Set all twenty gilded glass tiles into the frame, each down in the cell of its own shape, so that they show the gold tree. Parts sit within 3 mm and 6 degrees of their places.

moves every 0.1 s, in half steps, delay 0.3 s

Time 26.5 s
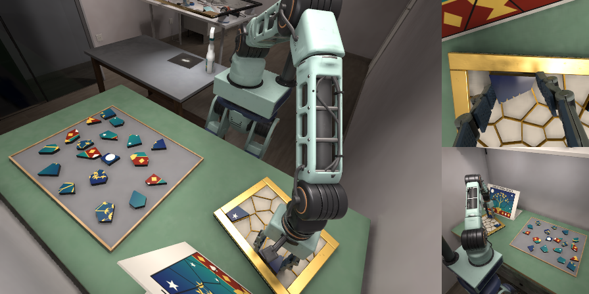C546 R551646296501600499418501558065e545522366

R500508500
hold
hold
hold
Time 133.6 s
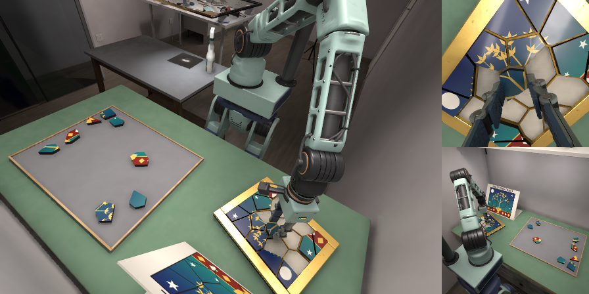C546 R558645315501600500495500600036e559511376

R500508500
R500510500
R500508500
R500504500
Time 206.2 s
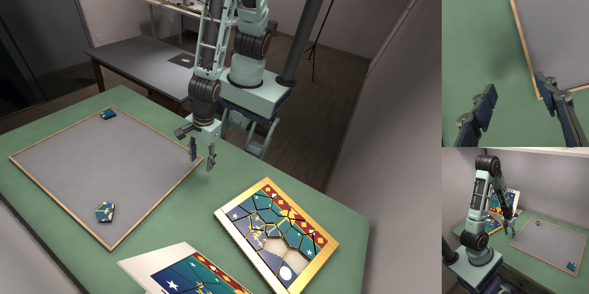C546 R500641370501600499419502558061e510490402

R407502561500466500500
R409500560499466502500
R409500560501466503500
R410500558502466501500
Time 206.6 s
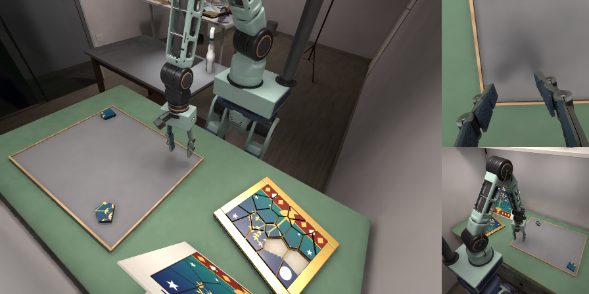C546 R478641384501600499406501533061e497490412

R410500558502468501500
R409500560499468502500
R409500560499466502500
R409500560502466501500
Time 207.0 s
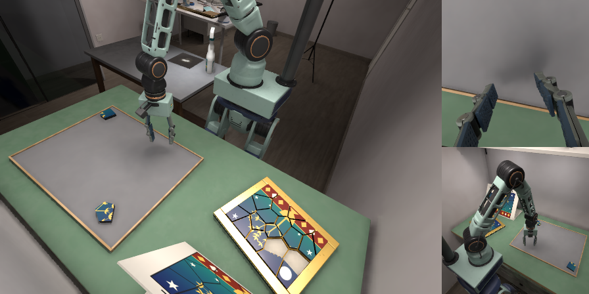C546 R458642397501600499400501507061e485493426

R410500558502466501500
R410500558499466502500
R409500560499466502500
R412500559500468500500
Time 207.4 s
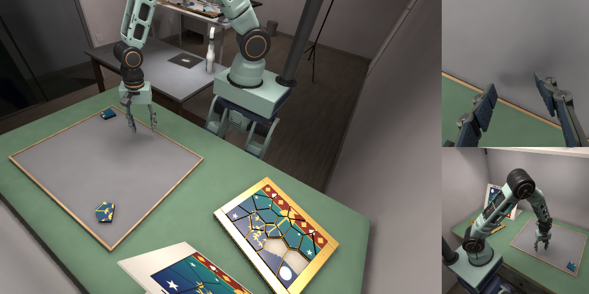C546 R441641408501600498401501485061e476498439

R409502560502466501500
R410508558501466503500e466550551
R412512555499468502500
R417514553499470502500
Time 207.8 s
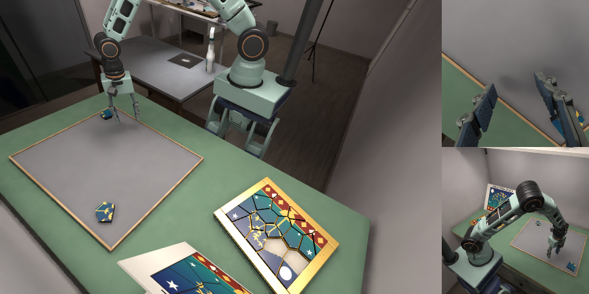C546 R418641422502600499410501457061e468505451

R429514547501474503500
R450510533501480503500
R469506519499488502500
hold
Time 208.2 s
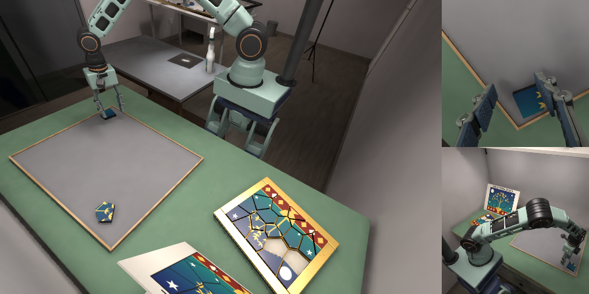C546 R401643433502600499421500439061e461518461

R497502501
R500500500502500501500
R500500500
hold
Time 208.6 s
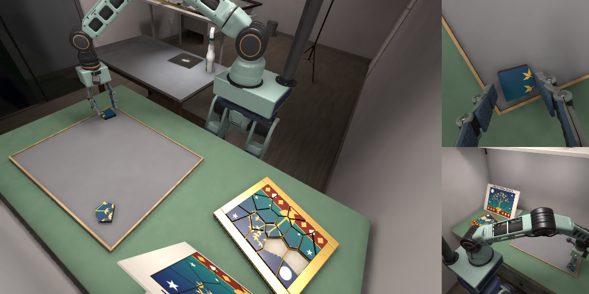C546 R392645440501600498429500429061e458524464

R500502500
R499510497
R497516497
R496518498
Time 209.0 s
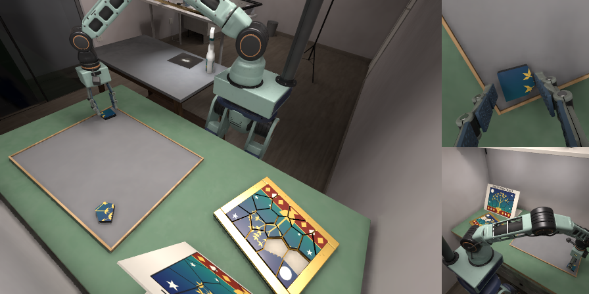C546 R392645440501600499430500429061e458524464

R498514499
R500510500
hold
R500502500
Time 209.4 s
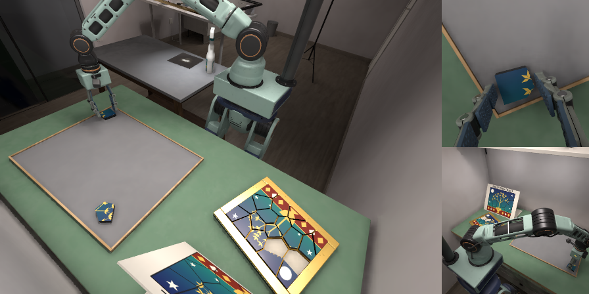C546 R391648439501600499429500429061e457526463

R500500500500500500487
hold
hold
hold
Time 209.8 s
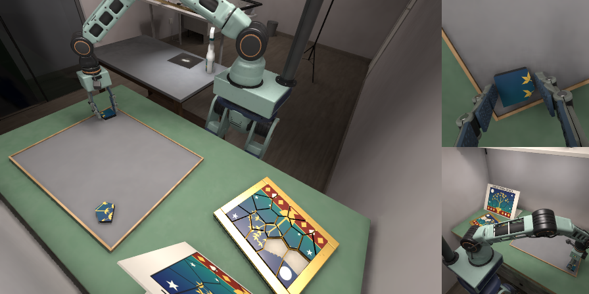C546 R391649439501600499429500429062e457526463

hold
R500496500
R500488500
R503476497
R508468493500502500500
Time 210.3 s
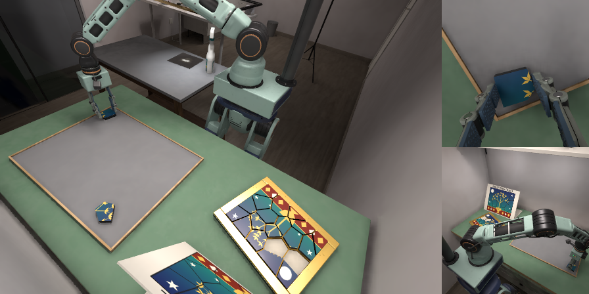C546 R391649439501600499429500429054e456526463

R525464478500508500500
R545466463500512500500
R563476447500518500500
R576486438501522498500
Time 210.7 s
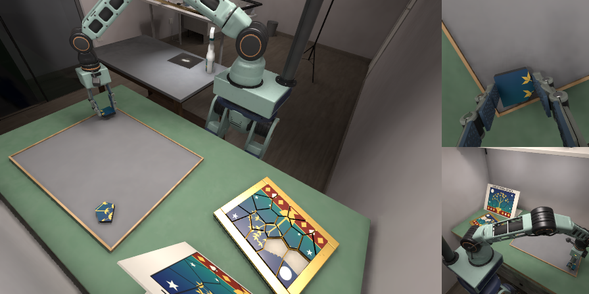C546 R392645438501600499429500430054e458523463

R584494430499522497500
R586498429499522497500
R586500429500524500500
R584498430500524500500
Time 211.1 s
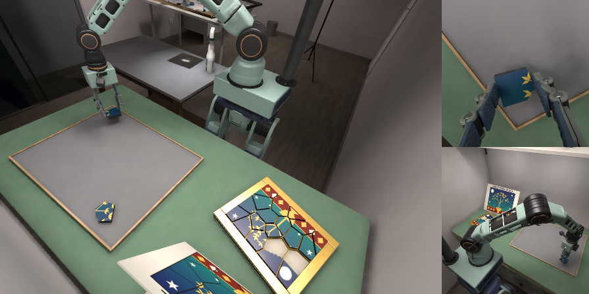C546 R403640430500600499422499438054e464511457

R584498430499524497500
R585500428499524497500
R587500427501524498500
R587500427500522500500
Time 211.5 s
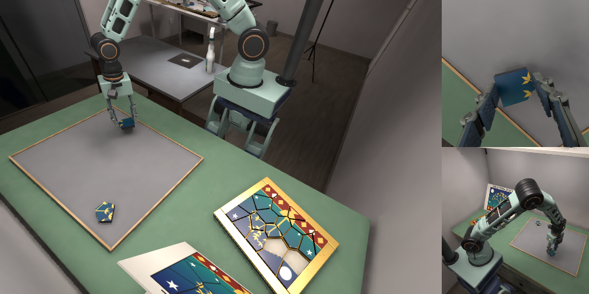C546 R424639413500600499411499454054e470502446

R584498430500522500500
R584498430498524499500
R586500429499524497500
R587500427499524497500
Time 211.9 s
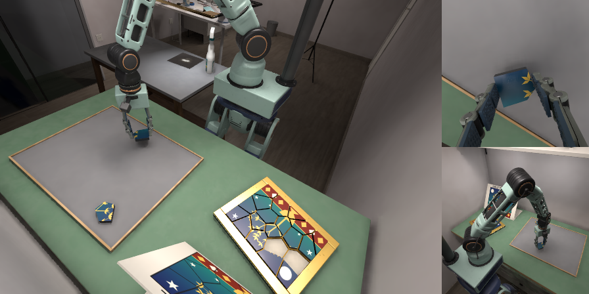C546 R440639399500600499405500469054e478497432

R585500426500524500500
R585498428500522500500
R586498431498522499500
R586500429498524499500
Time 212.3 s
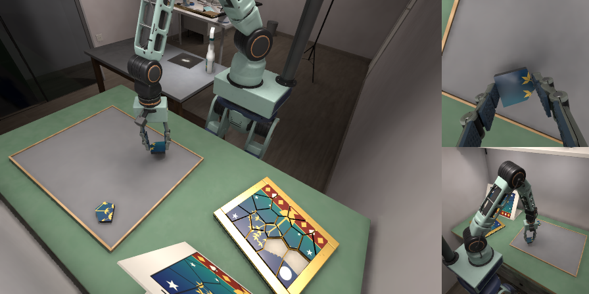C546 R462639382501600499401501489054e486494419

R586500431500524500500
R587500427501524498500
R587500427499524497500
R584500430498522499500
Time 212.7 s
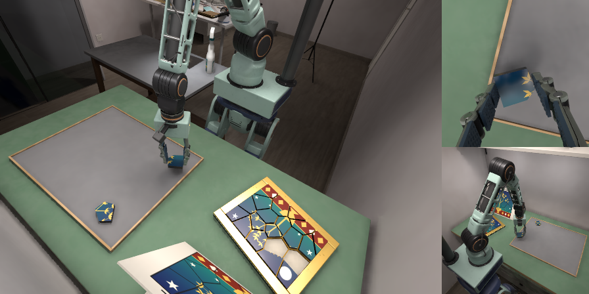C546 R480639367500600499400500507054e497492407

R586498431500522500500
R589498428500524500500
R584500430498524499500e548516462
R586500429498524499500e547520464
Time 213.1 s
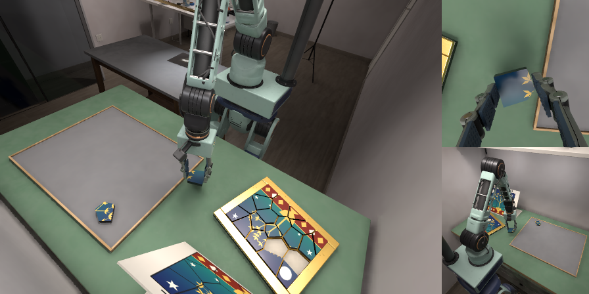C546 R499640352501600499403501524054e509494396

R586498429498522499500
R586498429500522500500
R586498429500524500500
R584500430498524499500
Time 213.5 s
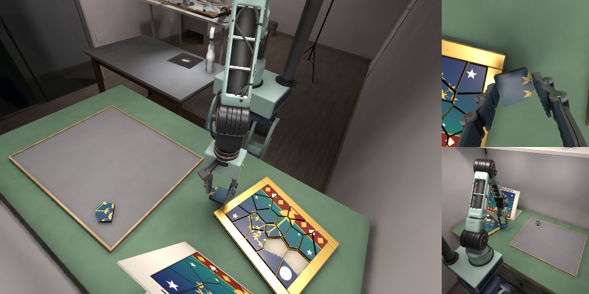C546 R518639337501600500409501542054e521497387

R586500429498524499500
R586500431498522499500
R588504430498522499500
R586510431498524499500
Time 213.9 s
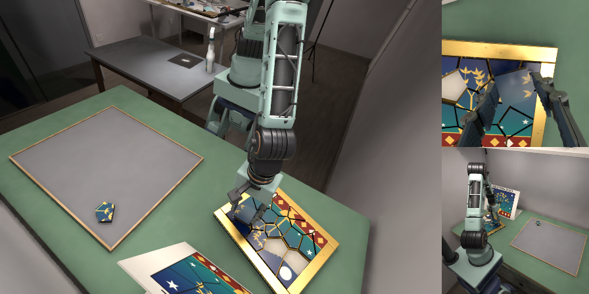C546 R537639321501600501418500558054e533503379

R580514433498522499500
R575516439498520499500
R559514452498516499500
R538510469497510501500
